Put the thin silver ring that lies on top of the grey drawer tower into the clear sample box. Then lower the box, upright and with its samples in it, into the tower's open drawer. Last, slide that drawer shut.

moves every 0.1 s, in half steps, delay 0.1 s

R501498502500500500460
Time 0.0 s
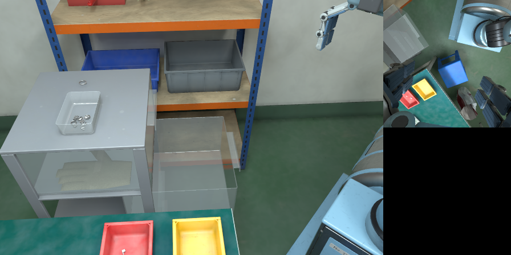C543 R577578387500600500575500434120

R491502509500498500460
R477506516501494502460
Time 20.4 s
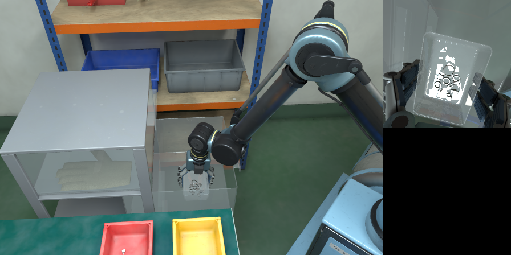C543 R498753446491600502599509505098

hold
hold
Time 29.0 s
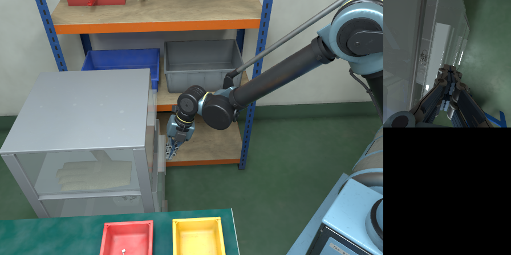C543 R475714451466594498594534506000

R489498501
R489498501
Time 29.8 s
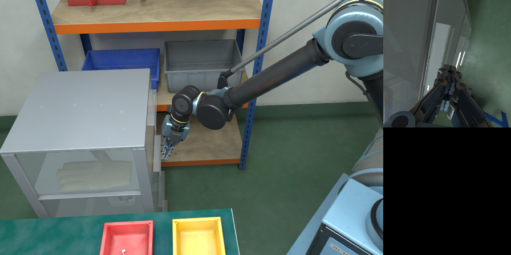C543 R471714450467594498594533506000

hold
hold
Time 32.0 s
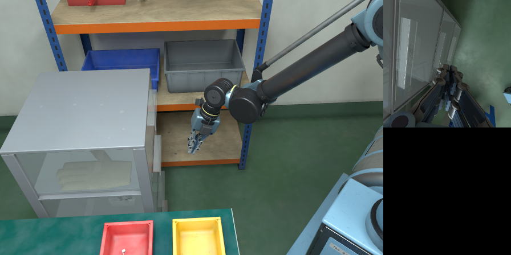C543 R496708452466594498594534506011

R501500502500500500540
R501498502500500500540
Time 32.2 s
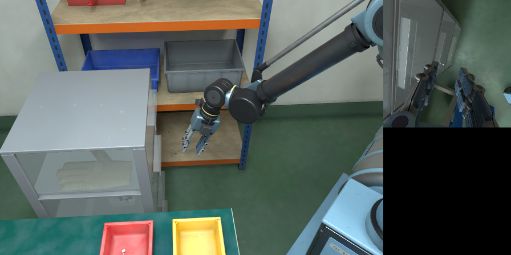C543 R496708452466594498594534506046

R501498502500500500540
R501498502500500500540
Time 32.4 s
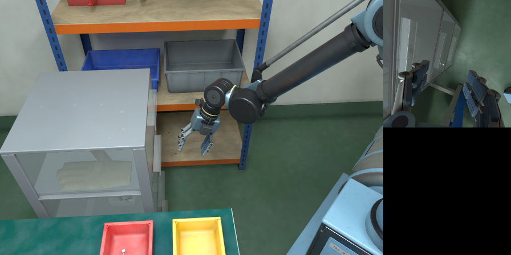C543 R496708452466594498594534506090

R501500502500500500526
hold
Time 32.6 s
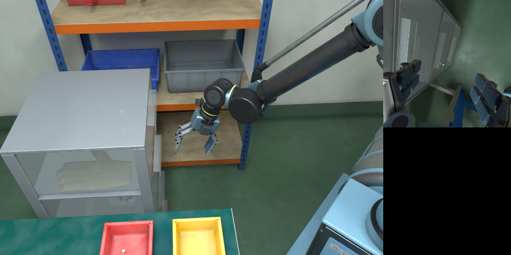C543 R496708452466594498594534506113

hold
hold
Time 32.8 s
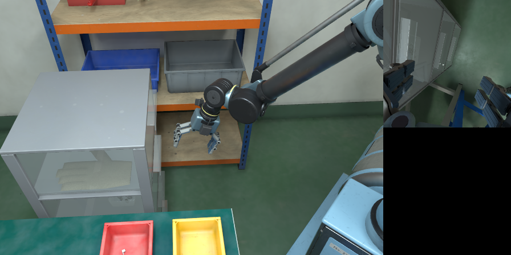C543 R496708452466594498594534506120

hold
hold
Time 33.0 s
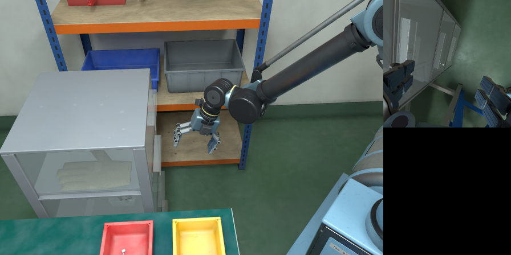C543 R496708452466594498594534506120

hold
hold
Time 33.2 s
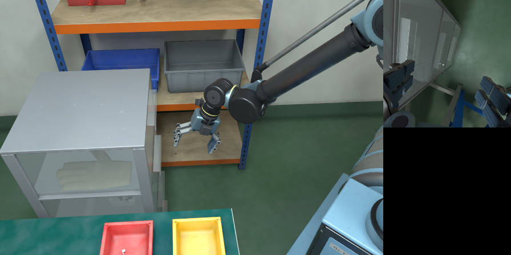C543 R496708452466594498594534506120

hold
hold
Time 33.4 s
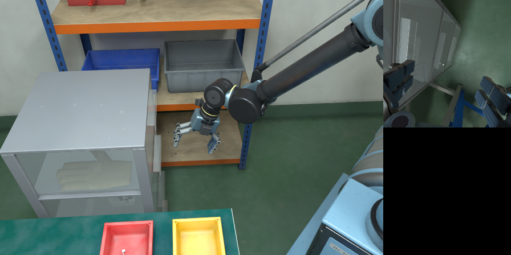C543 R496708452466594498594534506120

done
